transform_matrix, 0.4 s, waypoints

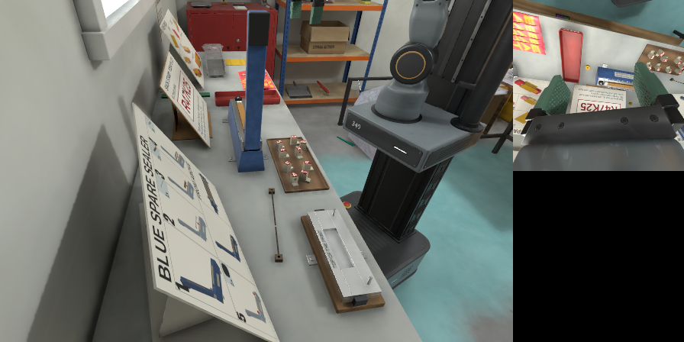R 210 -341 339, 0 0 -100, 0 100 0, 94. Base. Camera 924 498 511, -43 -67 -61, -85 52 3
matrix: -1.000 0.000 0.000 0.210 0.000 1.000 0.000 -0.341 0.000 0.000 -1.000 0.339; gripper: 0.094
base: 0.000 0.000 0.000

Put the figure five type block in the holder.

matrix: -1.000 0.000 0.000 0.215 0.000 1.000 0.000 -0.329 0.000 0.000 -1.000 0.333
